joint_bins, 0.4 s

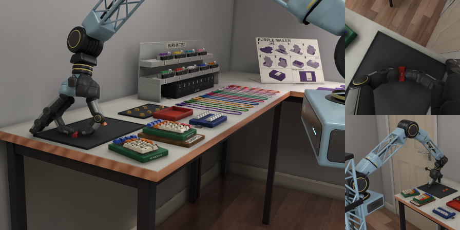R joints 18 52 7 84 18 53 -34, 796 -84 5, -5 36 -93, 99 14 0, 11, tips 0 -19 157, 30 112 167, 0 15 160, -30 125 157. Torso joints 455. Camera 286 900 340, 21 -95 -24, -97 -23 4

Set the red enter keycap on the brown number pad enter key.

128 125 128 129 128 130 129 0 128 128 128 128 128 128 128 128 128 128 128 128 128
